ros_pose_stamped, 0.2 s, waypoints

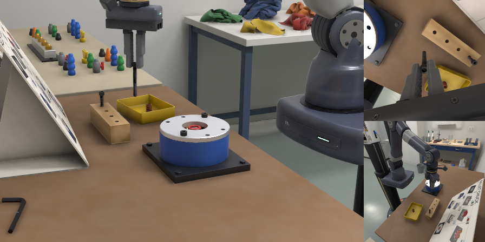R 493 -172 1035, 0 -1 -100, 69 -72 1, 11. Base. Camera 1043 947 1329, -48 -81 -33, -86 51 0
pose: {position: {x: 0.4931, y: -0.1717, z: 1.0349}, orientation: {x: 0.929, y: 0.371, z: 0.000, w: 0.006}}
gripper: {position: 0.0115}
base: {forward: 0.0000, left: 0.0000, turn_left: 0.000}

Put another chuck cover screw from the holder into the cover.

pose: {position: {x: 0.4768, y: -0.1262, z: 1.0354}, orientation: {x: 0.864, y: 0.504, z: 0.003, w: 0.002}}
gripper: {position: 0.0004}
base: {forward: 0.0000, left: -0.0001, turn_left: 0.000}
